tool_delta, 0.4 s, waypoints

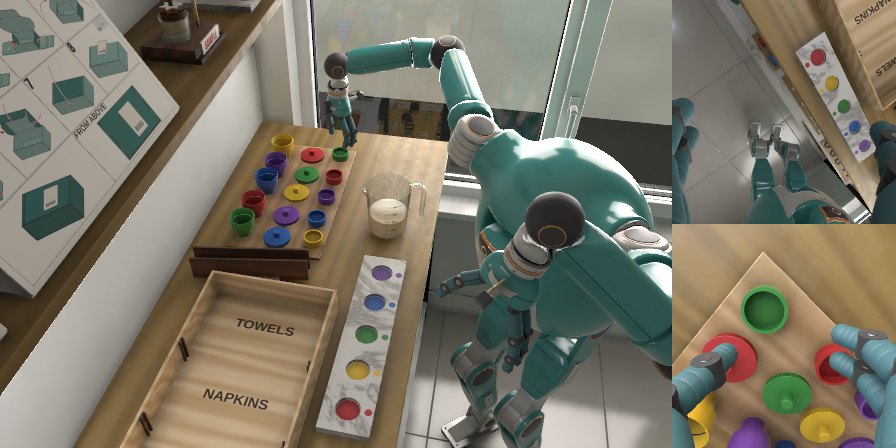R -21 1065 1553, 0 100 1, 55 1 -83, 70, tips 0 -44 146, 12 43 147, -12 43 147. L 192 758 596, -29 96 6, -63 -23 74, 126, tips 0 75 145, 12 -74 147, -12 -74 147. Base. Camera 1170, -2 67 74, 100 3 0

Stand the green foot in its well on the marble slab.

R515472517501500500501t500499500i500500500m500500500 L500500501500500500500 B500500500
